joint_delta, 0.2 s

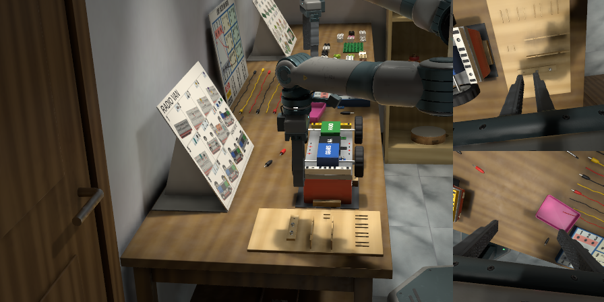R joints 109 63 -86 117 107 -104 -127, 490 -353 266, 0 0 -100, 6 -100 0, 124. L joints 99 55 -99 102 95 -87 37, 595 352 127, -1 -1 -100, 17 99 -1, 20. Torso joints 608. Base. Camera 718 1789 760, 3 -93 -36, -100 -1 -6

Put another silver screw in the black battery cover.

L464502484473467541472500 B500500500
